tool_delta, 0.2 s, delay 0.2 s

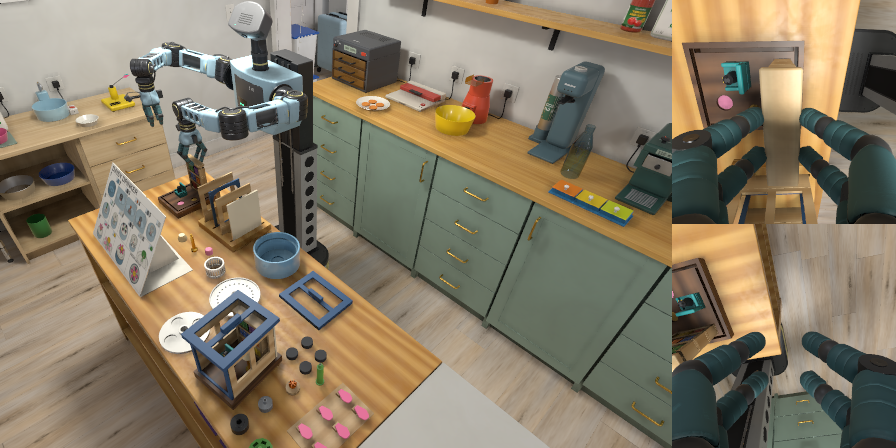R -732 817 1653, 0 100 1, -55 -1 83, 27, tips 19 -22 131, 19 22 131, -19 21 131, -19 -21 131. L -549 914 1513, 0 100 0, 71 0 71, 25, tips 19 19 131, 19 -22 132, -19 -22 131, -19 19 132. Base. Camera 1100, 2 63 77, 100 -4 0

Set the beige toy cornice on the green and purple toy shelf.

R500500500500500500501t500500500i500501500m500500500r500500500 L501500507500500500485t500490497i500513496m500513496r500488496 B500500500
